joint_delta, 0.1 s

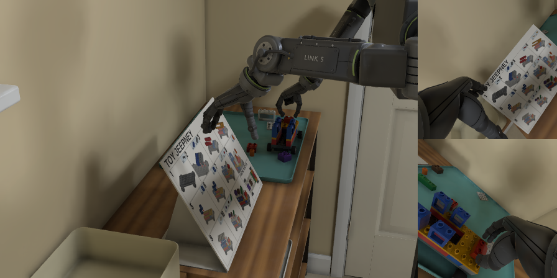R joints 65 99 -123 117 -11 -28 109, 302 -459 873, 2 2 -100, 96 -27 1, 31, tips 12 17 104, 20 61 105, 5 61 105, -9 36 47, -19 35 43. L joints 117 74 -120 121 78 -49 28, 483 258 1119, 0 0 -100, -91 42 0, 81, tips 13 10 103, 18 -89 104, 3 -90 105, -11 -90 102, -24 -88 86. Torso joints 831. Base. Camera 465 1296 1570, 6 -91 -41, -100 -6 -1

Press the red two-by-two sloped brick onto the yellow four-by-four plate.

R495515537514590459474512t500493500i500506500m500507500r500499504l500500501 L499499500499500501500500 B500500500
